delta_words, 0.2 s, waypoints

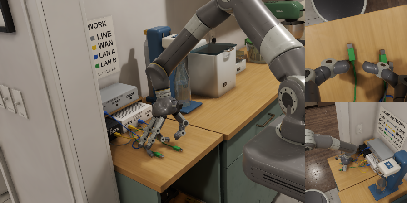R 14 619 1072, 10 95 -31, -85 -9 -52, 24, tips 0 -25 158, 30 125 157, 0 22 160, -30 125 157. Base. Camera 662, -4 38 92, 99 10 0

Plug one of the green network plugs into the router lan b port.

R right 8 down 21 near 5 tipaway 0 open 1t500500500i500500500m500501500r500501500 B500500500
